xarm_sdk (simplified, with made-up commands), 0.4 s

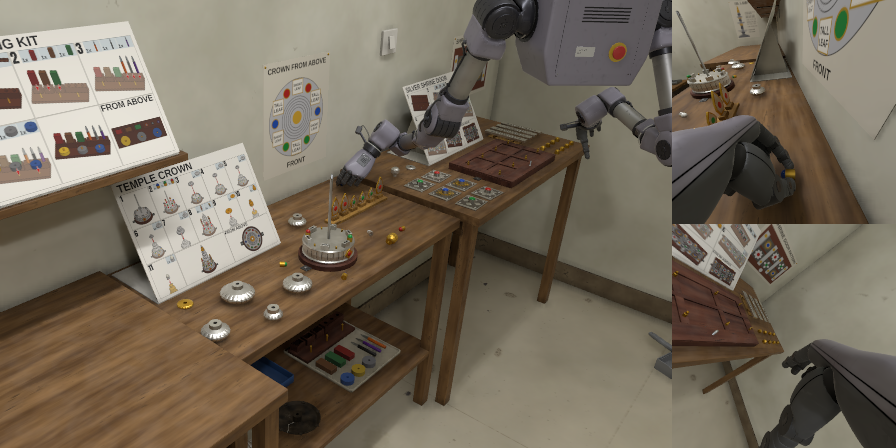R 308 -283 188, 12 -38 -92, 92 -30 25, 96, tips 15 -12 123, 26 105 124, 5 106 125, -16 106 122, -40 102 103. L 428 513 24, 34 34 -88, 79 -61 8, 1, tips 13 -35 124, 21 -57 125, 5 -44 70, -11 -40 62, -27 -38 56. Base. Camera -1541 937 888, 87 -18 -45, -18 -98 5
right.set_servo_cartesian([308.0, -283.3, 187.7, 165.0, 18.0, 67.2])
right.set_gripper_position(850)
right.move_thumb(15.0, -12.1, 123.1)
right.move_index(25.9, 105.4, 124.4)
right.move_middle(5.0, 106.3, 125.3)
right.move_ring(-16.1, 106.2, 121.7)
right.move_little(-39.7, 102.0, 103.2)
left.set_servo_cartesian([428.0, 512.8, 24.2, 175.1, -28.3, 54.9])
left.set_gripper_position(6)
left.move_thumb(13.1, -34.7, 123.7)
left.move_index(21.3, -57.3, 125.2)
left.move_middle(5.0, -43.6, 70.3)
left.move_ring(-11.4, -40.1, 62.4)
left.move_little(-27.1, -37.7, 56.3)
base.move(0.0, 0.0, 0.0)

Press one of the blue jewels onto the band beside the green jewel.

right.set_servo_cartesian([308.1, -283.2, 187.8, 165.0, 18.0, 67.2])
right.move_thumb(15.0, -12.0, 123.1)
left.set_servo_cartesian([403.6, 528.7, 69.5, 193.8, -27.6, 29.5])
left.set_gripper_position(4)
left.move_thumb(17.1, -44.3, 121.2)
left.move_index(20.4, -47.1, 121.7)
left.move_middle(5.0, -43.6, 65.3)
left.move_ring(-11.4, -40.6, 58.1)
left.move_little(-27.1, -37.7, 53.8)
